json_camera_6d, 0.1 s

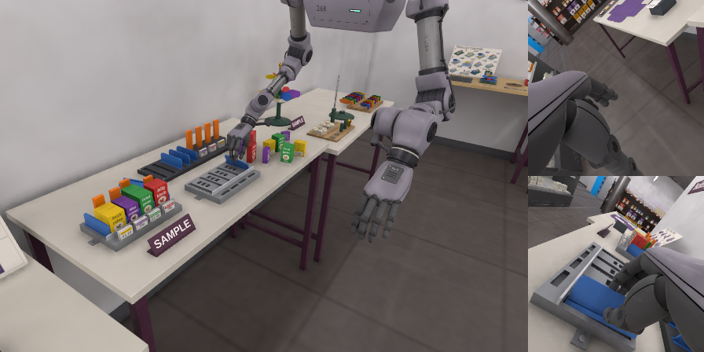R -102 -80 1387, -13 97 20, -50 11 -86, 28, tips 15 34 124, 23 77 128, 5 76 130, -11 40 65, -27 38 57. L 239 98 762, -4 88 47, 66 -33 67, 96, tips 15 12 123, 26 -105 124, 5 -106 125, -16 -106 122, -40 -102 103. Base. Camera 660, 4 -88 -47
{"right": {"position": [-0.102, -0.080, 1.387], "rotation": [0.856, 0.215, -0.471, -0.500, 0.112, -0.859], "gripper": 0.028, "thumb": [0.015, 0.034, 0.124], "index": [0.023, 0.077, 0.128], "middle": [0.005, 0.076, 0.130], "ring": [-0.011, 0.040, 0.065], "little": [-0.027, 0.038, 0.057]}, "left": {"position": [0.239, 0.098, 0.762], "rotation": [-0.748, -0.341, 0.569, 0.662, -0.329, 0.674], "gripper": 0.096, "thumb": [0.015, 0.012, 0.123], "index": [0.026, -0.105, 0.124], "middle": [0.005, -0.106, 0.125], "ring": [-0.016, -0.106, 0.122], "little": [-0.040, -0.102, 0.103]}, "base": [0.000, 0.000, 0.000]}

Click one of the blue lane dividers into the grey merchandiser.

{"right": {"position": [-0.099, -0.092, 1.389], "rotation": [0.855, 0.234, -0.462, -0.501, 0.143, -0.854], "gripper": 0.009, "thumb": [0.015, 0.032, 0.124], "index": [0.021, 0.053, 0.122], "middle": [0.005, 0.056, 0.121], "ring": [-0.012, 0.040, 0.066], "little": [-0.027, 0.038, 0.059]}, "left": {"position": [0.240, 0.099, 0.766], "rotation": [-0.748, -0.342, 0.569, 0.662, -0.331, 0.672], "gripper": 0.096, "thumb": [0.015, 0.012, 0.123], "index": [0.026, -0.105, 0.124], "middle": [0.005, -0.106, 0.125], "ring": [-0.016, -0.106, 0.122], "little": [-0.040, -0.102, 0.103]}, "base": [0.000, 0.000, 0.000]}
